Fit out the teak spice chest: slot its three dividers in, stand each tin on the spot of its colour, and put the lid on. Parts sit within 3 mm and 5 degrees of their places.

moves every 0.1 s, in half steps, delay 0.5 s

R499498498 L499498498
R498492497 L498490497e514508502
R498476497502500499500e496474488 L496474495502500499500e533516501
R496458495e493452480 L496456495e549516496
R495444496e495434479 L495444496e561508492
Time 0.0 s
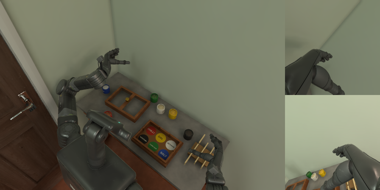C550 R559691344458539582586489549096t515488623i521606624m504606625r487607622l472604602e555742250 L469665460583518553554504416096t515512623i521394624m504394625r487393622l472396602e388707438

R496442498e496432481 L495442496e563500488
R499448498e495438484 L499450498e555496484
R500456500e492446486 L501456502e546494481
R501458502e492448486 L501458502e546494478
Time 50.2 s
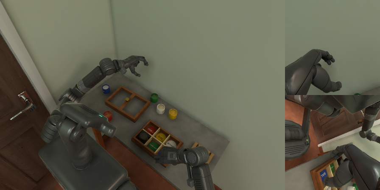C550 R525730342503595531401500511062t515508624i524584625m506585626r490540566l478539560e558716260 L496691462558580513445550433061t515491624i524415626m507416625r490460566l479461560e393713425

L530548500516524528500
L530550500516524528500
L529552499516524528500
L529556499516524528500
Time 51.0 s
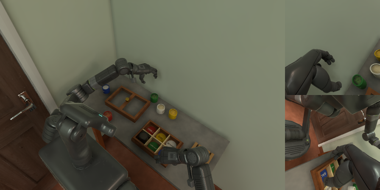C550 R525730342503595530401500511062t515508624i524584625m506585626r490540566l478539560e558716260 L508713463526595517411531467061t515491624i524415626m507416625r490460566l479461560e404708429

R499498498 L522570499511518522500
L516564498509514516500
L509554498506508508500
L502536499502504503500
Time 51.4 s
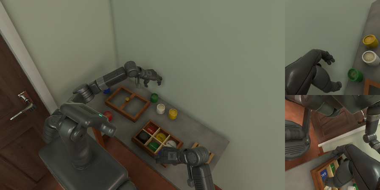C550 R525730342503595530401500511062t515508624i524584625m506585626r490540566l478539560e558716260 L514726463511597524402514485061t515491624i524415626m507416625r490460566l479461560e413707429

hold
hold
hold
hold
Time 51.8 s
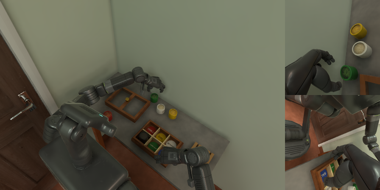C550 R525730342503595530401500511062t515508624i524584625m506585626r490540566l478539560e558716260 L518740463501595530400501498061t515491624i524415626m507416625r490460566l479461560e421708427

hold
R497498500
L497496500
hold
R497498500 L497496500
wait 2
L497520500
L497540500
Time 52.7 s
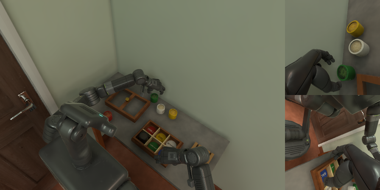C550 R525730342503595530401500511062t515508624i524584625m506585626r490540566l478539560e558716260 L518743463500595531400500499061t515491624i524415626m507416625r490460566l479461560e421710426

L496548498501500502500
L499536498
L499522498
hold
hold
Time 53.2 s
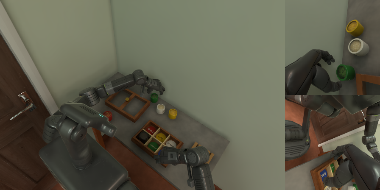C550 R525730342503595530401500511062t515508624i524584625m506585626r490540566l478539560e558716260 L518745463500595531400500499061t515491624i524415626m507416625r490460566l479461560e421710426

hold
Lt500495500i500504500m500505500
hold
Lt500495500i500504500m500505500
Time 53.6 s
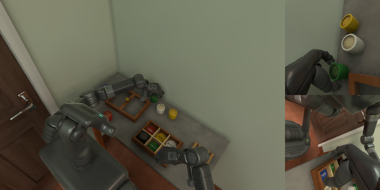C550 R525730342503595530401500511062t515508624i524584625m506585626r490540566l478539560e558716260 L517752463499595531400500499061t515491624i524415626m507416625r490460566l479461560e421714425

Lt500496500i500505500m500505500
Lt500496500i500505500m500505500
Lt500496500i500505500m500505500
Lt500499500i500501500m500501500
Lt500492499i500503499m500503499r500499499l500500499
Lt501485498i499506499m500506498r500500497l500500497
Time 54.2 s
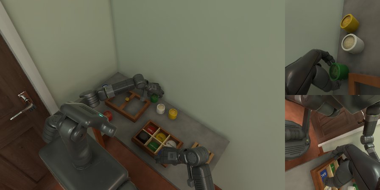C550 R525730342503595530401500511062t515508624i524584625m506585626r490540566l478539560e558716260 L518752463499595531400500499052t515487624i524419626m506421625r490460566l479461560e421714425

Lt501481497i499508499m500508498l501500497
L498484497t501483497r500500497
L498460494500502500500t501482497i499510499m500510498r500500497l501499497
L497436482500508500500
L495426459500518500500r500500497
L492436436500526500500r500499497l500500498
